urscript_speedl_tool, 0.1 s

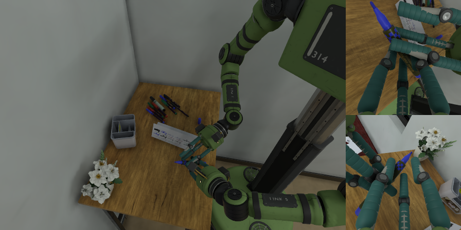R 39 627 372, -78 24 -57, -46 -85 27, 30. L 65 660 370, -43 46 78, 27 -76 59, 23. Camera 799, -1 73 68, 100 1 0

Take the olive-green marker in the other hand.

speedl(in_tool([0.000, 0.000, 0.000, 0.00, 0.00, 0.00]), a=5) # right
rq_move(161) # right
speedl(in_tool([0.000, 0.000, 0.000, 0.00, 0.00, 0.00]), a=5) # left
rq_move(252) # left
